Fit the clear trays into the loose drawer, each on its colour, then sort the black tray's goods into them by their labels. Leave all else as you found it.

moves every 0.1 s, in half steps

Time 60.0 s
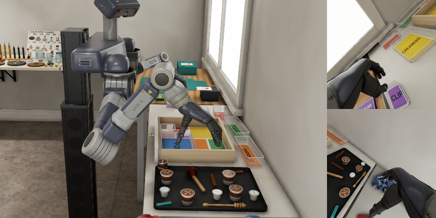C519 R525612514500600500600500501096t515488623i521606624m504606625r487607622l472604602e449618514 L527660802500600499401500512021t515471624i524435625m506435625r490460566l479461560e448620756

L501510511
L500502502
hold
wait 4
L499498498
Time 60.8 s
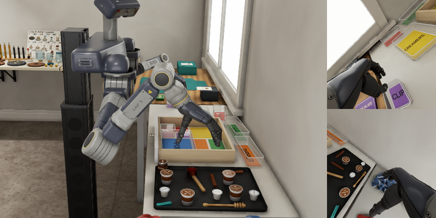C519 R525612514500600500600500501096t515488623i521606624m504606625r487607622l472604602e449618514 L527661804500600500401500510021t515471624i524435625m506435625r490460566l479461560e449620756

hold
hold
hold
L499514498t500497500m500502499r500500499l500500499
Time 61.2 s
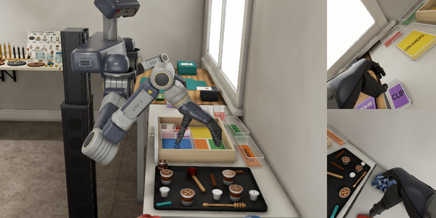C519 R525612514500600500600500501096t515488623i521606624m504606625r487607622l472604602e449618514 L527662804500600500401500510021t515471624i524435625m506435625r490460566l479461560e449620756

L499528498t500493499i499502500m500504499r500499498l500500498
L498536500t500498500i499500500m500501500r500499500l500500499
L498538500i500503501m500501501l500500501
L498536500t500497500i500502500m500501500l500500501
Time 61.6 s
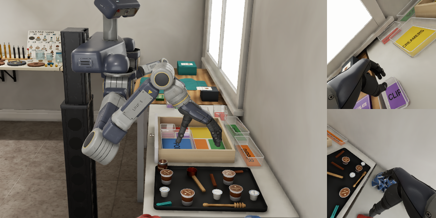C519 R525612514500600500600500501096t515488623i521606624m504606625r487607622l472604602e449618514 L527670804500600500401500510016t515468624i524437626m506438625r491459566l479461559e450623754

L498530500t500501501m500501500
L499516498i500501500
hold
hold
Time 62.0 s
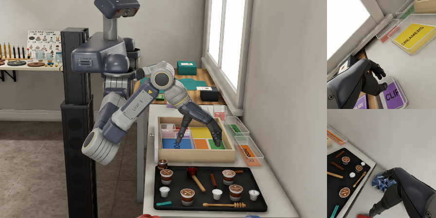C519 R525612514500600500600500501096t515488623i521606624m504606625r487607622l472604602e449618514 L527673803500600500401500510015t515468625i524438626m506438625r490459566l479461560e450625753

Lt500495500i500505500m500504500
Lt500494500i500506500m500505500
Lt500494500i500506500m500505500
Lt500494500i500506500m500505500
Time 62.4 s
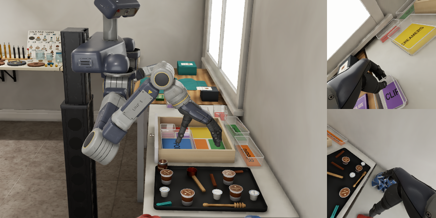C519 R525612514500600500600500501096t515488623i521606624m504606625r487607622l472604602e449618514 L527673803500600500401500510004t515462625i524444626m506444625r490459566l479461560e450625753

Lt500494500i500506500m500505500
Lt500496499i500503499m500505500
Lt501489496i499506497m500503498r500500499
Lt503473488i496513494m499510494r500500497l500500498
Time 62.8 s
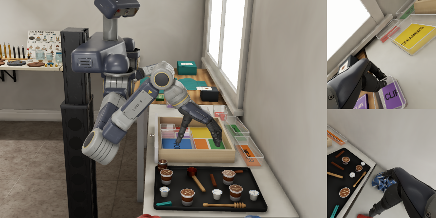C519 R525612514500600500600500501096t515488623i521606624m504606625r487607622l472604602e449618514 L527673803500600500401500510000t515461625i524449626m506446626r491459566l479461559e450625753

Lt506459477i495517491m499516489
Lt508457474i495518490m499519488r499500497l501500497
Lt508456474i495520489m499520488r499500497
Lt508457475r500500497l501499497
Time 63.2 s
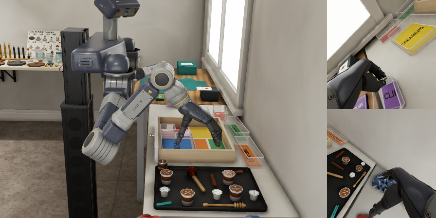C519 R525612514500600500600500501096t515488623i521606624m504606625r487607622l472604602e449618514 L527673803500600500401500510000t514459624i524449626m506446625r490459562l479461556e450625753

Lr500500497
hold
Lt507458475i494522489r500499497l500500498
L498496500
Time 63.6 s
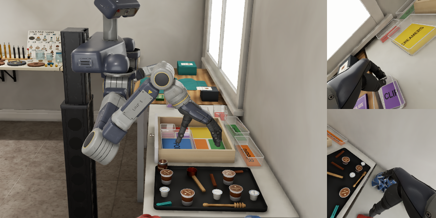C519 R525612514500600500600500501096t515488623i521606624m504606625r487607622l472604602e449618514 L527673803500600500401500510000t515458624i524448626m507446625r490459558l479460553e450625753

L498476500e494486507
L498452500m498521487r500499498l500499498e491478510
L500426492e487474511
L499410479e483474510
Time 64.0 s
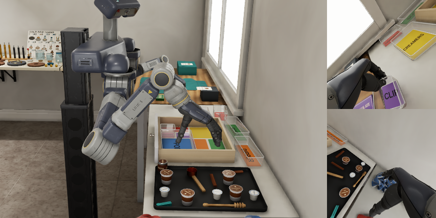C519 R525612514500600500600500501096t515488623i521606624m504606625r487607622l472604602e449618514 L527661802500600500401500510000t515459624i525448626m506446625r490458556l478459551e448621755

L502416453500498500500e472484503
L506434429500496500500
L506462411500494500500
L509484399498494500500
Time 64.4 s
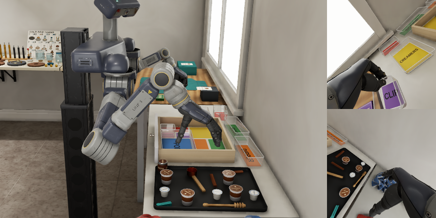C519 R525612514500600500600500501096t515488623i521606624m504606625r487607622l472604602e449618514 L529649786500600501400500507000t515459624i525448626m506446625r490458556l478459551e441621754

L510496395498494500500
L508498395498494500500e501558465
L508498395498494500500e522578452
L510498397500494500500e536578447
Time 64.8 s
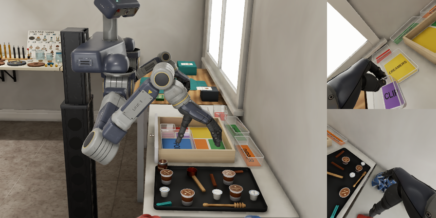C519 R525612514500600500600500501096t515488623i521606624m504606625r487607622l472604602e449618514 L531649762500600500400500502000t515459624i525448626m506446625r490458556l478459551e441634746

L510498397500494500500e543572445
L508500397500494500500t508458475i493522488r499499500l500499500e538558448
L508500397500494500500
L507498399500494500500
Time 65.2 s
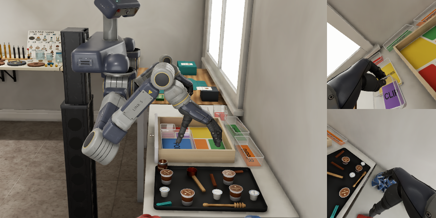C519 R525612514500600500600500501096t515488623i521606624m504606625r487607622l472604602e449618514 L533649739501600501400501497000t515459624i524448626m506446625r490457556l478458551e449647734

L507498399498496500500
L510500397498496500500
L510500397500494500500e526504496
L510500397500494502500e533498506
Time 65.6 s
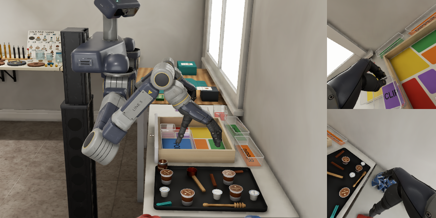C519 R525612514500600500600500501096t515488623i521606624m504606625r487607622l472604602e449618514 L536649716501600501400501492000t515459624i524448626m506446625r490457556l478458551e454650731

L510500397498494500500e545498501
L507500399498494500500
L508500403498494500500
L508502411
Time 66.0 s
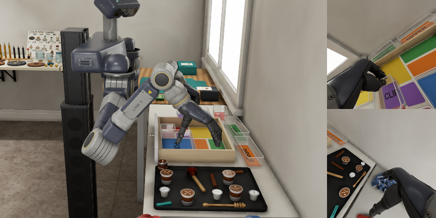C519 R525612514500600500600500501096t515488623i521606624m504606625r487607622l472604602e449618514 L538649697501600500401501488000t515459624i524448626m506446625r490457556l478458551e466650730

L503514439500498500500
L502524469500498500500
L499518489
hold
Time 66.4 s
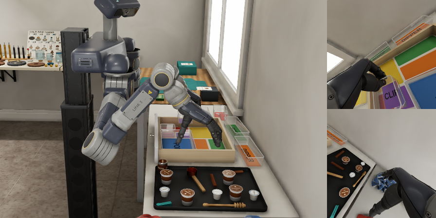C519 R525612514500600500600500501096t515488623i521606624m504606625r487607622l472604602e449618514 L538653687501600500401501487000t515459624i524448626m506446625r490457556l478458551e469652726

hold
L500500502
Le502496507
hold
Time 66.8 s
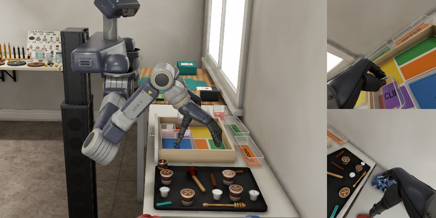C519 R525612514500600500600500501096t515488623i521606624m504606625r487607622l472604602e449618514 L539653687501600500401501487000t515459624i524448626m506446625r490457556l478458551e469652727

hold
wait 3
L497500503500498500500
hold
Lt509458475i493523488m498521486
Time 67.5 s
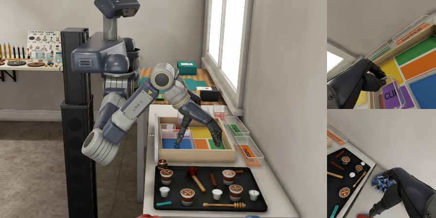C519 R525612514500600500600500501096t515488623i521606624m504606625r487607622l472604602e449618514 L538653688501600500401501486000t515459624i524448626m506446625r490457556l478458551e469652727

hold
hold
L498506501501502494500
L496512501503504486500
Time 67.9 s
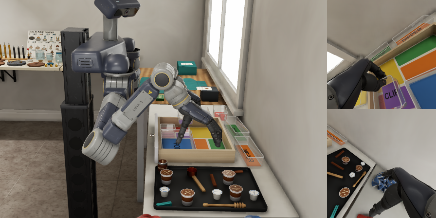C519 R525612514500600500600500501096t515488623i521606624m504606625r487607622l472604602e449618514 L539654688502600501401502487000t515459625i524448626m507446625r490457556l478458551e467652726

L494522500503504486500
L496534501503504488500
L494540499
L491542496
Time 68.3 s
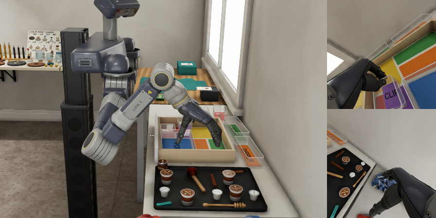C519 R525612514500600500600500501096t515488623i521606624m504606625r487607622l472604602e449618514 L538662687511599503401511490000t515459625i524448626m507446625r490457556l478458551e453656721

L488540491e469488517
L486536490e479480534
L489530495e489478536
L494526499e495480530
